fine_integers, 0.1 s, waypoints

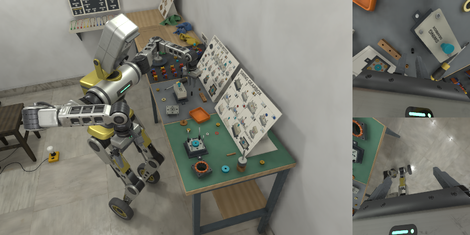R 380 -309 293, 0 0 -100, 0 -100 0, 110. L 247 461 94, 1 0 -100, -98 19 -1, 24. Base. Camera 890 -757 1055, -40 62 -67, 86 50 -5
37953,-30883,29286,-31413,15,-11,11000,24689,46072,9432,-19959,24172,-17,2441,0,0,0

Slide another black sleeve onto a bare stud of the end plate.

37962,-30924,29201,-31418,15,-8,11000,24066,46891,8268,-20154,24085,-15,2441,11,18,-9
